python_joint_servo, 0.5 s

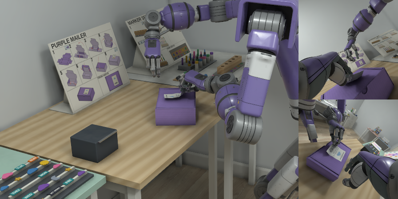R joints 101 34 -80 66 113 -79 -79, 550 -130 917, 1 -3 -100, -27 96 -4, 22, tips 15 29 124, 24 65 125, 6 65 125, -10 41 66. L joints 31 29 -64 128 -50 -53 76, 399 -38 887, 61 -34 -71, -72 14 -68, 0, tips 14 -43 122, 22 -52 125, 6 -54 125, -10 -43 56. Torso joints 435. Base. Camera -145 1705 1548, 35 -87 -36, -93 -35 -5
right.servo_j([1.771, 0.597, -1.402, 1.152, 1.974, -1.373, -1.384])
right.gripper.move(0.022)
right.move_thumb(0.015, 0.029, 0.124)
right.move_index(0.024, 0.065, 0.125)
right.move_middle(0.006, 0.065, 0.125)
right.move_ring(-0.010, 0.041, 0.066)
left.servo_j([0.538, 0.514, -1.109, 2.228, -0.879, -0.926, 1.325])
left.gripper.move(0.000)
left.move_thumb(0.014, -0.043, 0.122)
left.move_index(0.022, -0.052, 0.125)
left.move_middle(0.006, -0.054, 0.125)
left.move_ring(-0.010, -0.043, 0.056)
torso.move(0.435)
base.move(0.000, 0.000, 0.000)

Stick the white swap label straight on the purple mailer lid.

right.servo_j([1.770, 0.597, -1.403, 1.152, 1.974, -1.373, -1.385])
right.move_index(0.024, 0.065, 0.126)
right.move_middle(0.006, 0.066, 0.125)
left.servo_j([0.617, 0.549, -1.123, 2.247, -0.753, -0.907, 1.288])
left.move_thumb(0.016, -0.057, 0.116)
left.move_index(0.020, -0.042, 0.121)
left.move_middle(0.006, -0.048, 0.122)
